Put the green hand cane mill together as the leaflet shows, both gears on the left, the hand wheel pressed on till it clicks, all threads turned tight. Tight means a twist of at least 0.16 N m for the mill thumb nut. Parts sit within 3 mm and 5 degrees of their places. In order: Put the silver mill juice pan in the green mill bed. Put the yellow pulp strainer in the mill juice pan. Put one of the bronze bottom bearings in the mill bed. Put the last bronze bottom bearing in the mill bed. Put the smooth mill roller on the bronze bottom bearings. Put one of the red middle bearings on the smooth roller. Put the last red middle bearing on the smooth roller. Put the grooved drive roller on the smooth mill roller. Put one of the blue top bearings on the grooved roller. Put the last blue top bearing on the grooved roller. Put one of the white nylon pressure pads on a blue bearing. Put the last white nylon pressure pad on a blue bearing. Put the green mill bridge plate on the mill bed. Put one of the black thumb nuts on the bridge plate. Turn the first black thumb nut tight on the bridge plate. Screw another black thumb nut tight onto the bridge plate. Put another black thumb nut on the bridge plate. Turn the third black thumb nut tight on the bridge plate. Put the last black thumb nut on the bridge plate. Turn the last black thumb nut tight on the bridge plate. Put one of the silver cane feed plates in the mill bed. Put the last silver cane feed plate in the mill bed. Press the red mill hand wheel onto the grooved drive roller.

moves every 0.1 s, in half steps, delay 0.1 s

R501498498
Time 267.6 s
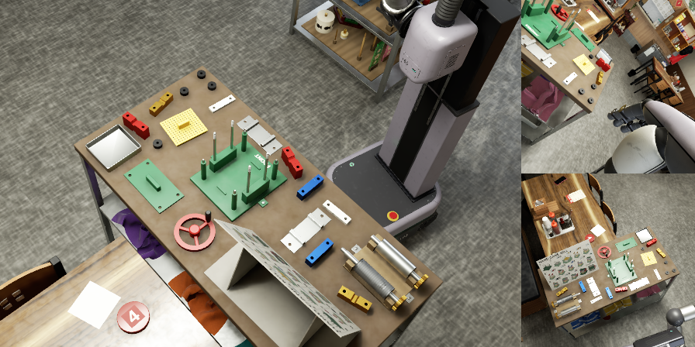C557 R540836657500600500415499447080t513490603i518589604m503590605r489590602e598781610

B500499503
B501495509
B502489518
B503483527
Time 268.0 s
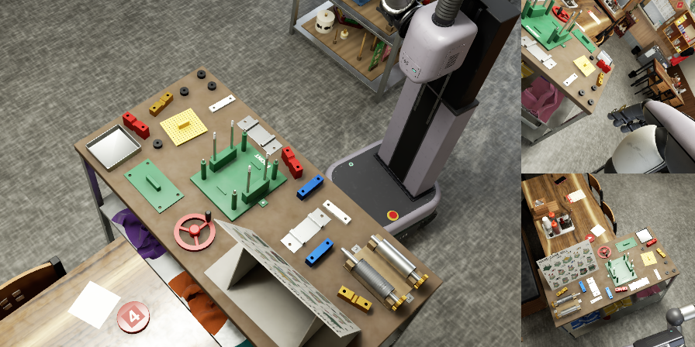C557 R536835654499600500417499444080t513490603i518589604m503590605r489590602e596781610

B504478536
B505474545
B505470552
B506466558
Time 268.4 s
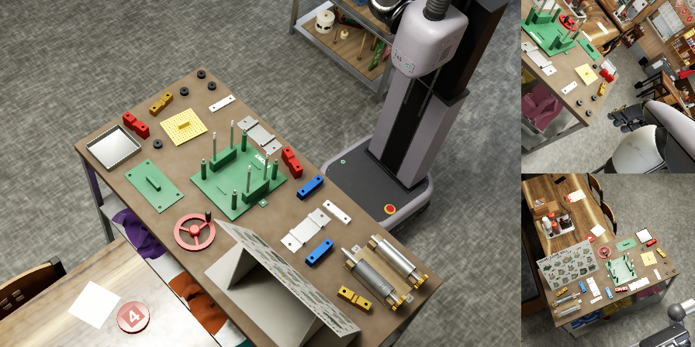C557 R524835647500600500425499434080t513490603i518589604m503590605r489590602e588781610

B508463565
B509460570
B509457574
B510455577
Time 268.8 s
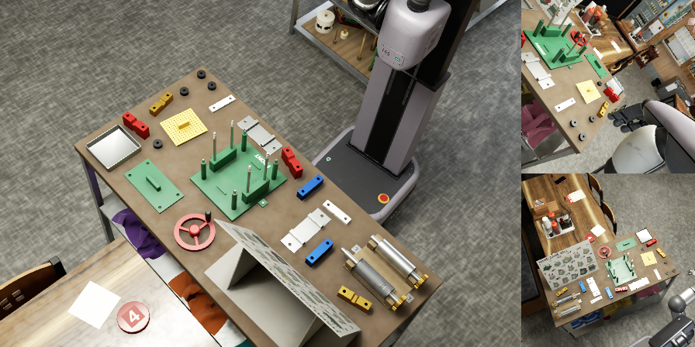C557 R506835630500600500440499420080t513490603i518589604m503590605r489590602e577781608

B510454579
B510454580
B510454580
B510454579
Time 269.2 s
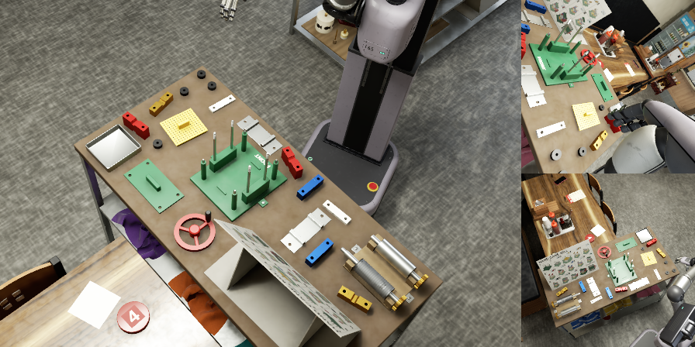C557 R490835607500600499461499408080t513490603i518589604m503590605r489590602e564781602

B510455577
B509457573
B508460569
B508463564
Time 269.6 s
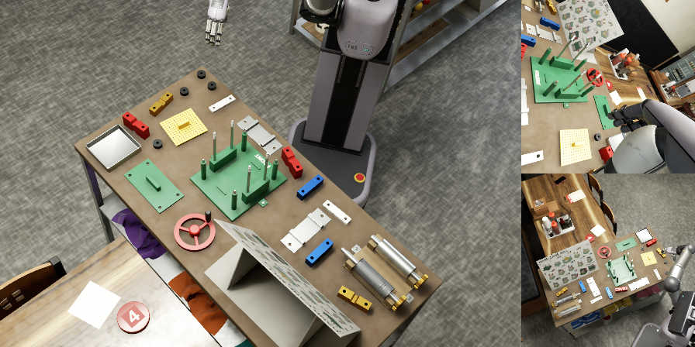C557 R480836582500600500483500401080t513490603i518589604m503590605r489590602e554781595

R506498500 B507467558
B506471551
B505475543
B503479535
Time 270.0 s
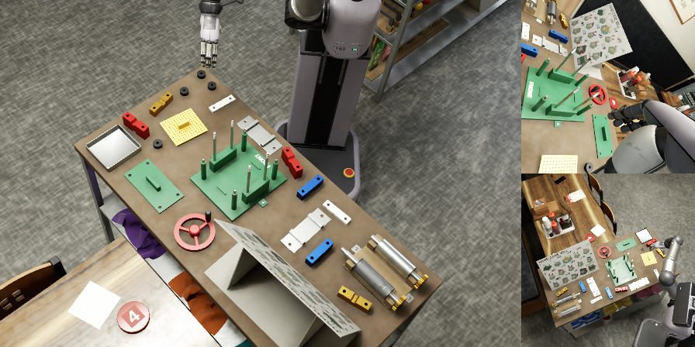C557 R478836564500600500499500400080t513490603i518589604m503590605r489590602e548781588

B502484526
B502490518
B501496509
hold
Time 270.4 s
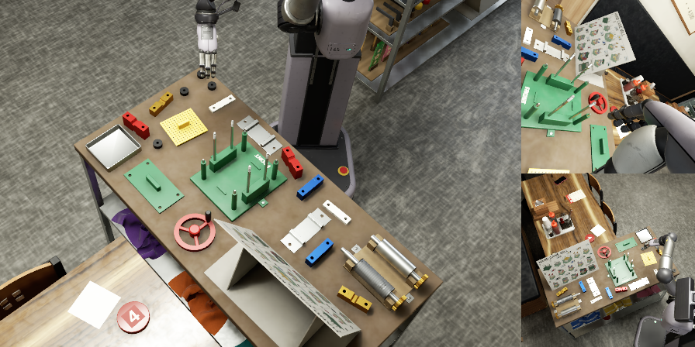C557 R477836557500600500505500400080t513490603i518589604m503590605r489590602e546781585

hold
hold
hold
hold
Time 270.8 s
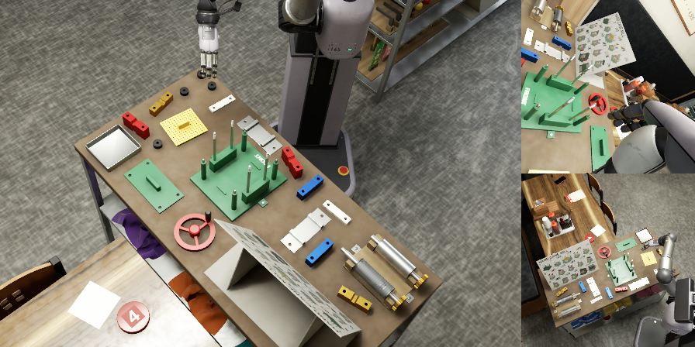C557 R477836557500600499505499400080t513490603i518589604m503590605r489590602e546781585

hold
hold
hold
hold
R471524491500510500500t500505501i500495501m500495500r500495500
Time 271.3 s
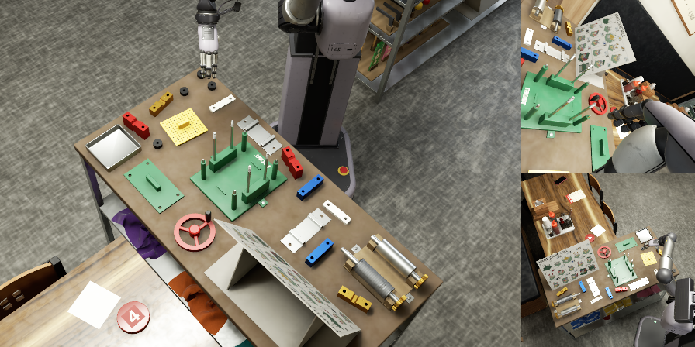C557 R477836557500600499505499400080t513490603i518589604m503590605r489590602e546781585

R440548481500520500500
R413570473500530500500i500494501m500495500r500495500
R402576470500534500500t500503500i500499500m500499500r500496500
R400578470502534501500t500514502i500493501m500497500
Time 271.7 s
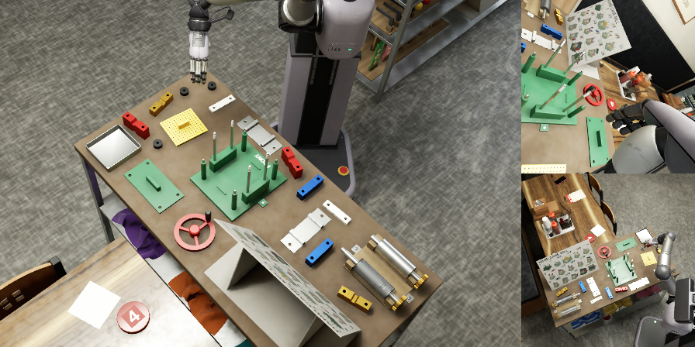C557 R464846553501600500490500401076t513495604i518583606m503584605r490584602e535784579

R400578470500534503500t500502500i500499500
R400578470500534503500t500513501i500493501m500495500
R400580470499536502500t500495499i500502499m500499500
R400580470499536502500
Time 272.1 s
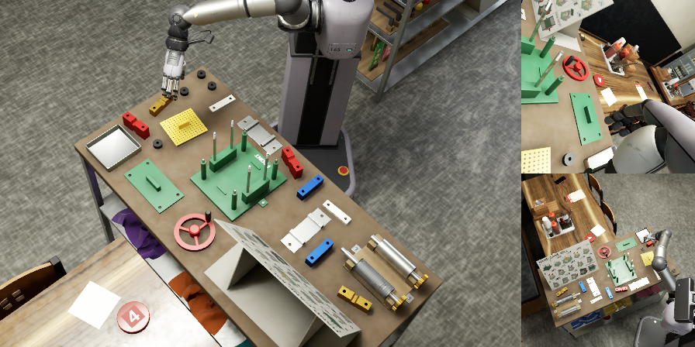C557 R446860547501600500470500405062t513505606i518578606m503581605r490582602e521793572

R401580468499534502500
R401580468500534503500
R401580471500534503500
R401582471500536503500
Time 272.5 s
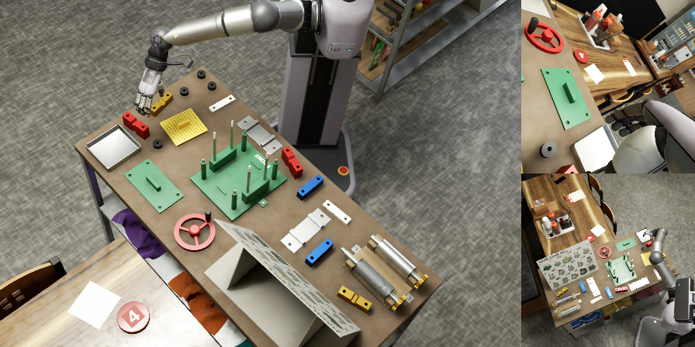C557 R431873542501600500453501412071t513498605i518581605m503582605r490582602e507806567

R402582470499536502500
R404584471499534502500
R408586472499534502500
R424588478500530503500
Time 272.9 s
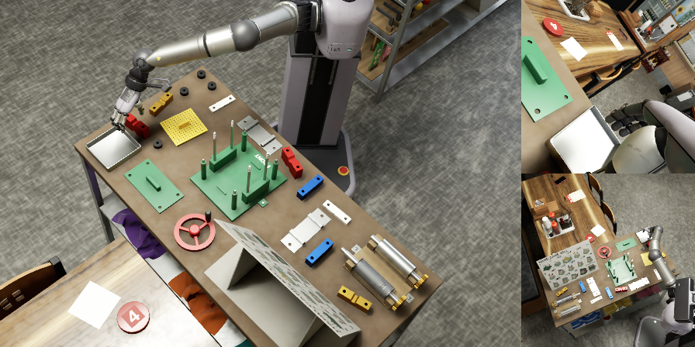C557 R413888537501600501435501424071t512497605i518581605m503582605r490582602e495824566

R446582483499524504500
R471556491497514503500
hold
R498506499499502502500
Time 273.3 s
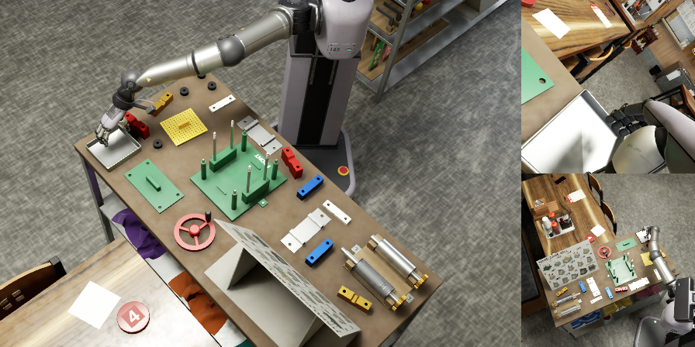C557 R404901534500600500426500433071t512497605i518581605m503582605r490582602e489836568

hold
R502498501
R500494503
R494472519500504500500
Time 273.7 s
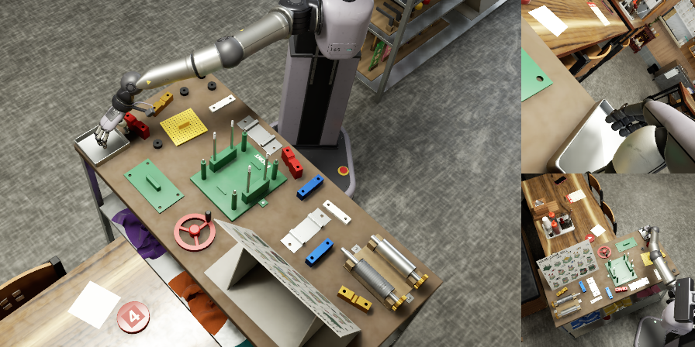C557 R404901534500600500426500433071t512497605i518581605m503582605r490582602e489836568

R486450541500510500500
R477448570500514500500
R466460592500516500500e481470528
R462478607500516500500e468478538
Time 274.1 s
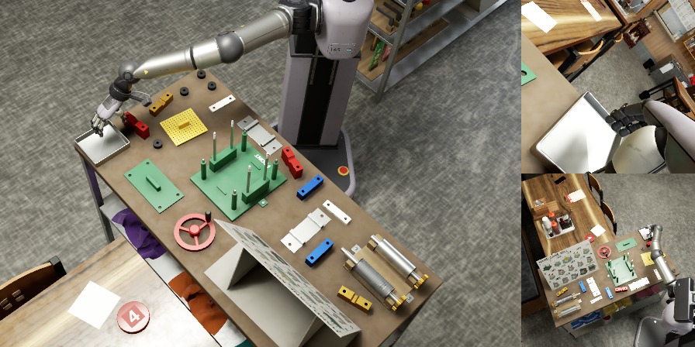C557 R400893544500600500421500439071t512497605i518581605m503582605r490582602e488831571

R458490611500516500500
R458496614500516500500
R459500613500518500500
R458502611500518500500
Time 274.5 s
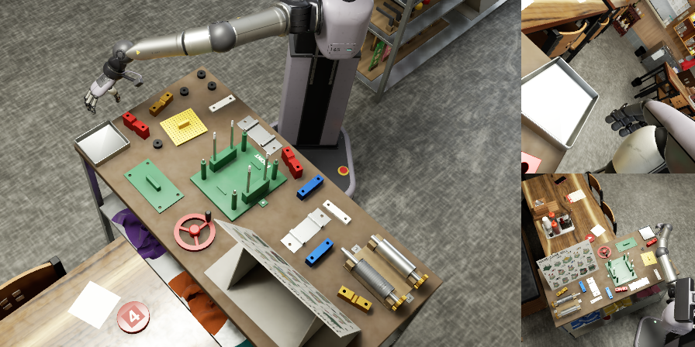C557 R392893564500600500415500447071t512497605i518581605m503582605r490582602e482829578

R459504610502516501500
R462504604502514501500
R466502592502514501500
R479498561
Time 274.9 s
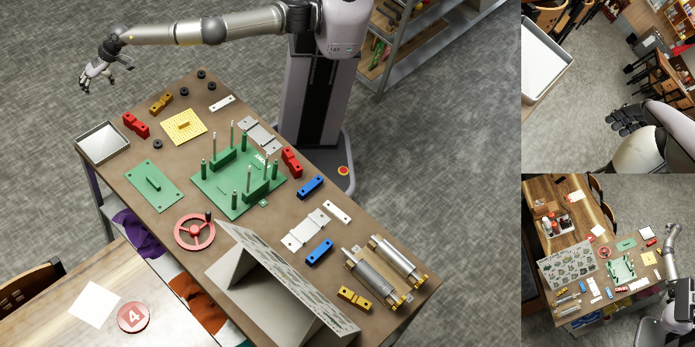C557 R384894582500600500411500455071t512497605i518581605m503582605r490582602e476832587

hold
hold
hold
hold
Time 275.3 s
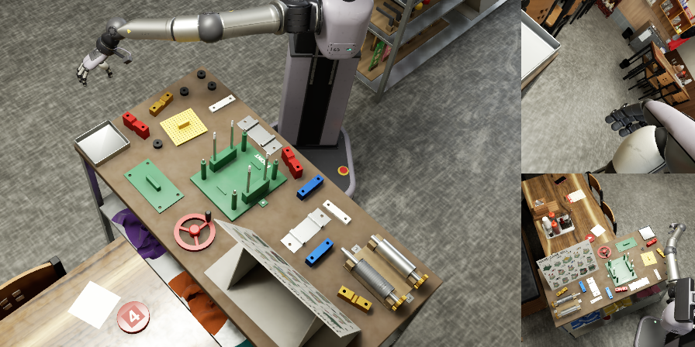C557 R383893586500600501410500457071t512497605i518581605m503582605r490582602e475833589

hold
hold
hold
R504496498
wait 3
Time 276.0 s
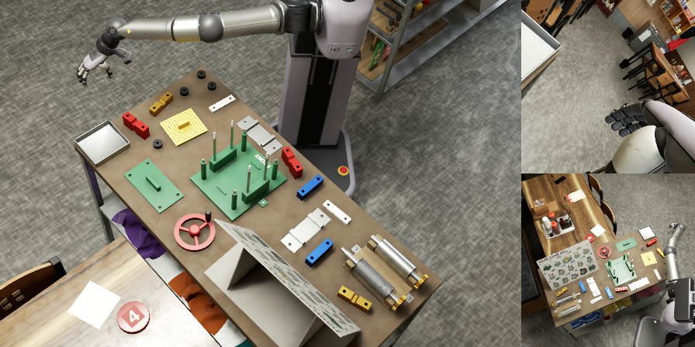C557 R383893586500600501410500457071t512497605i518581605m503582605r490582602e475833589

B500500501
B499498509
B496495524
B494491540
B493488552
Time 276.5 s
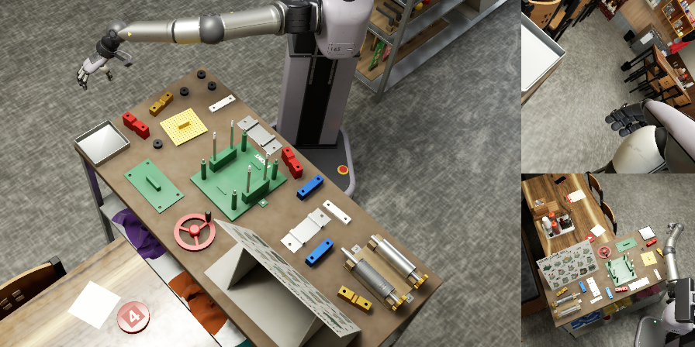C557 R385893577500600500412500453071t512497605i518581605m503582605r490582602e477833583

B492485561
R503498500 B491484567
B491485567
B491486561
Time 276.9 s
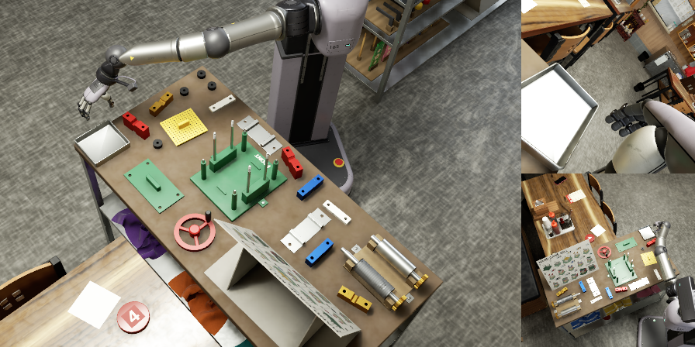C557 R392893545500600501423500437071t512497605i518581605m503582605r490582602e482833568

B493488551
B495491539
B497495523
hold
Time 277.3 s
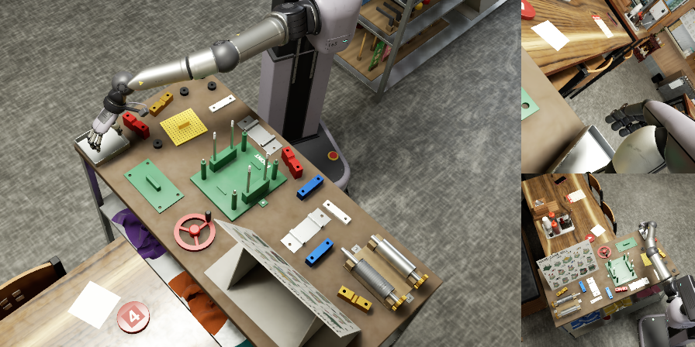C557 R402893522500600501432500426071t512497605i518581605m503582605r490582602e487833559

hold
hold
hold
hold
